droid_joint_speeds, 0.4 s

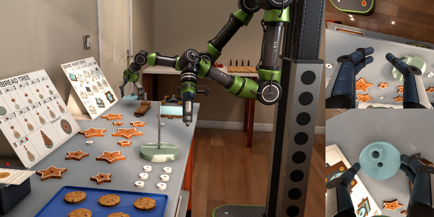R joints 4 30 68 -11 -59 -163, 715 -288 901, 0 0 -100, -95 32 0, 89, tips 0 -53 146, 12 54 147, -12 53 147. L joints 6 -6 123 -42 -107 -113, 404 324 942, 0 0 -100, 1 100 0, 27, tips 0 22 146, 12 -21 146, -12 -21 146. Torso joints 678. Base. Camera 445 1555 1302, 4 -97 -25, -100 -5 1

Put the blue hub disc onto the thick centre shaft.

[0.00, 0.00, 0.01, 0.00, -0.01, 0.00, 0.41, 0.000, 0.000, 0.000, 0.000, 0.000, 0.000, 0.000, 0.000, 0.000, 0.00, 0.00, 0.00, 0.00, 0.00, 0.00, 0.79, 0.000, 0.000, 0.000, 0.000, 0.000, 0.000, 0.000, 0.000, 0.000, 0.000, 0.000, 0.000, 0.000]
